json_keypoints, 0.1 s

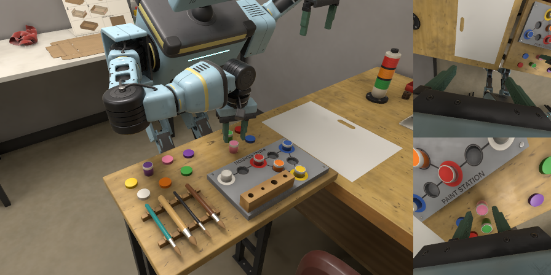R 415 -73 57, 1 -1 -100, -34 -94 1, 44. L 367 285 316, 0 0 -100, 0 -100 0, 110. Base. Camera 990 -564 610, -67 45 -59, 56 83 0
{"right": {"points": [414.2, -71.6, 177.3, 426.1, -42.3, 57.1, 404.3, -102.9, 57.4]}, "left": {"points": [366.5, 285.1, 436.1, 366.7, 220.0, 316.2, 366.5, 350.0, 316.1]}, "base": [0.0, 0.0, 0.000]}

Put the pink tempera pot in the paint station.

{"right": {"points": [414.6, -71.6, 166.3, 426.1, -42.3, 46.1, 404.3, -102.9, 46.5]}, "left": {"points": [366.6, 285.0, 435.9, 366.8, 219.9, 316.0, 366.6, 349.9, 315.9]}, "base": [-0.1, -0.1, 0.000]}
